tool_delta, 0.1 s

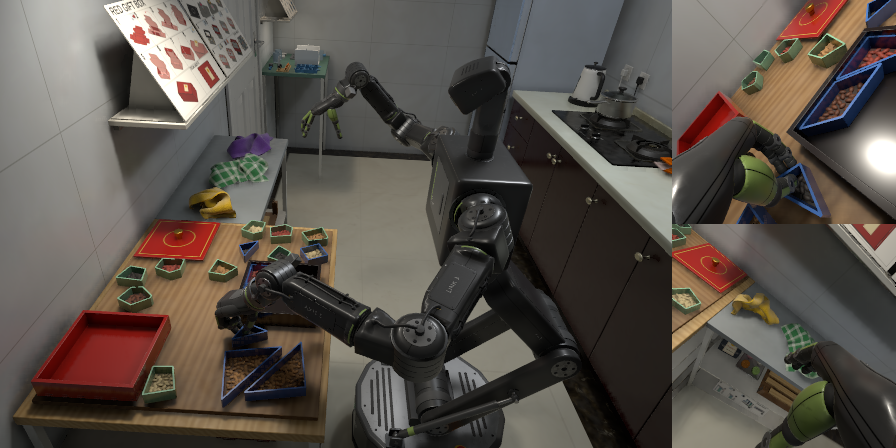R -22 557 1426, 0 100 0, -100 0 4, 96, tips 15 -12 123, 21 106 124, 4 106 125, -13 107 122, -28 104 102. L -182 755 733, -2 100 1, 91 2 -42, 5, tips 15 -36 124, 24 -57 125, 7 -57 125, -10 -40 66, -21 -39 60. Base. Camera 798, 2 54 84, 100 -4 0

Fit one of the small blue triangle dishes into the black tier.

R500500500500500500500 L501500500500500500495t500496500i500505500m500505500r500500500l500500500 B500500500
